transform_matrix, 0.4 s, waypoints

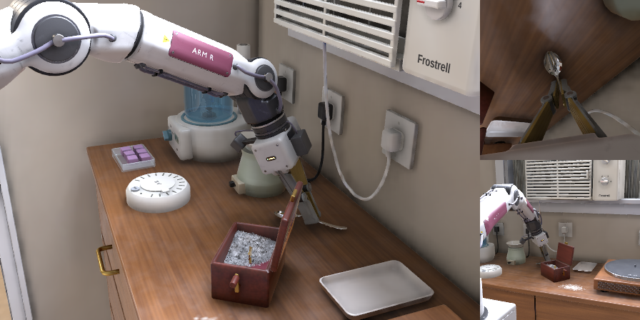R 810 92 30, 38 -16 -91, 65 75 14, 5. Camera 374 -711 527, 32 86 -40, 94 -35 0
matrix: -0.663 0.645 0.379 0.810 0.640 0.751 -0.159 0.092 -0.387 0.137 -0.912 0.030; gripper: 0.005

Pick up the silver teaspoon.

matrix: -0.500 0.802 0.328 0.740 0.781 0.581 -0.230 0.128 -0.375 0.142 -0.916 0.055; gripper: 0.002
